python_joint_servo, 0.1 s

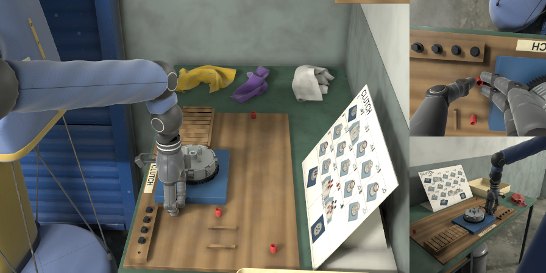R joints 120 44 -126 122 -67 10 63, 648 -252 840, 1 0 -100, -19 98 0, 8, tips 0 -16 177, 15 15 178, -15 15 178. Torso joints 555. Base. Camera 1049 -1318 1805, -23 80 -56, 96 26 -3
arm.servo_j([2.093, 0.766, -2.191, 2.133, -1.171, 0.172, 1.096])
arm.gripper.move(0.008)
arm.move_thumb(0.000, -0.016, 0.177)
arm.move_index(0.015, 0.015, 0.178)
arm.move_middle(-0.015, 0.015, 0.178)
torso.move(0.555)
base.move(0.000, 0.000, 0.000)

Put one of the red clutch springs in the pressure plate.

arm.servo_j([2.093, 0.767, -2.191, 2.134, -1.171, 0.171, 1.095])
arm.gripper.move(0.000)
arm.move_thumb(0.000, -0.009, 0.175)
arm.move_index(0.015, 0.010, 0.177)
arm.move_middle(-0.015, 0.010, 0.177)
